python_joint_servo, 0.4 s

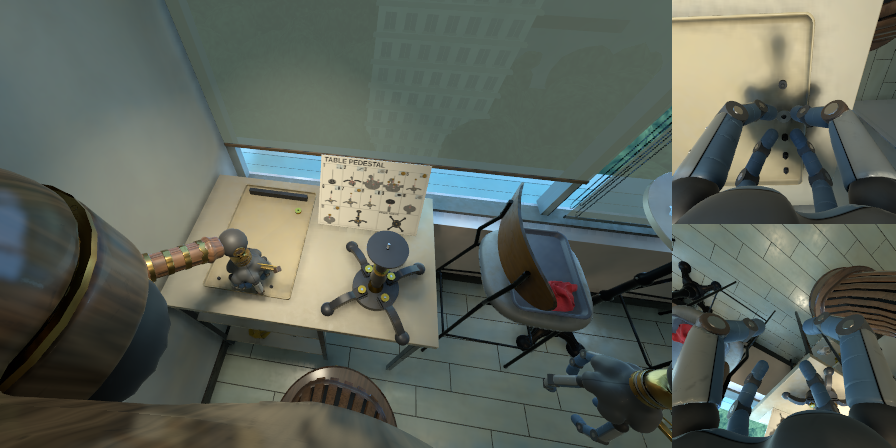R joints 107 88 -129 134 60 -65 -55, 304 -499 1128, 0 0 -100, 0 100 0, 80, tips 0 -50 179, 50 0 179, 0 50 179, -50 0 179. L joints 96 58 -133 106 43 -66 86, 390 429 906, 0 0 -100, -61 -79 0, 34, tips 0 27 179, 27 0 179, 0 -27 179, -27 0 179. Torso joints 671. Base. Camera 99 21 1903, 52 17 -84, 31 -95 0
right.servo_j([1.865, 1.533, -2.245, 2.335, 1.039, -1.133, -0.965])
right.gripper.move(0.080)
right.move_thumb(0.000, -0.050, 0.179)
right.move_index(0.050, 0.000, 0.179)
right.move_middle(0.000, 0.050, 0.179)
right.move_ring(-0.050, 0.000, 0.179)
left.servo_j([1.675, 1.013, -2.326, 1.848, 0.746, -1.148, 1.498])
left.gripper.move(0.034)
left.move_thumb(0.000, 0.027, 0.179)
left.move_index(0.027, 0.000, 0.179)
left.move_middle(0.000, -0.027, 0.179)
left.move_ring(-0.027, 0.000, 0.179)
torso.move(0.671)
base.move(0.000, 0.000, 0.000)

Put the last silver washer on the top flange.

right.gripper.move(0.079)
left.servo_j([1.669, 0.983, -2.340, 1.791, 0.728, -1.114, 1.483])
left.gripper.move(0.033)
left.move_middle(0.000, -0.026, 0.179)
